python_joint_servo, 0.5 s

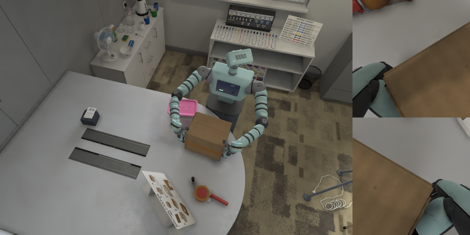R joints 75 40 -58 54 130 -111 76, 546 -172 1172, -64 34 -69, 73 0 -68, 41, tips 10 3 105, 10 77 105, 5 37 61. L joints 77 36 -59 53 130 -109 79, 546 133 1173, -64 -34 -69, -73 0 68, 41, tips 9 -3 104, 11 -76 105, 5 -37 61. Torso joints 436. Base. Camera 1410 141 2758, -52 -24 -82, -39 92 -2
right.servo_j([1.307, 0.703, -1.005, 0.945, 2.273, -1.936, 1.332])
right.gripper.move(0.041)
right.move_thumb(0.010, 0.003, 0.105)
right.move_index(0.010, 0.077, 0.105)
right.move_middle(0.005, 0.037, 0.061)
left.servo_j([1.342, 0.633, -1.034, 0.932, 2.260, -1.905, 1.373])
left.gripper.move(0.041)
left.move_thumb(0.009, -0.003, 0.104)
left.move_index(0.011, -0.076, 0.105)
left.move_middle(0.005, -0.037, 0.061)
torso.move(0.436)
base.move(0.000, 0.000, 0.000)

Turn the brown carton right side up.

right.servo_j([1.267, 0.759, -0.984, 0.956, 2.264, -1.929, 1.268])
right.gripper.move(0.019)
right.move_thumb(0.013, 0.020, 0.104)
right.move_index(0.014, 0.057, 0.104)
right.move_middle(0.005, 0.037, 0.059)
left.servo_j([1.297, 0.701, -1.015, 0.970, 2.251, -1.895, 1.322])
left.gripper.move(0.023)
left.move_thumb(0.013, -0.017, 0.104)
left.move_index(0.013, -0.061, 0.105)
left.move_middle(0.005, -0.037, 0.059)
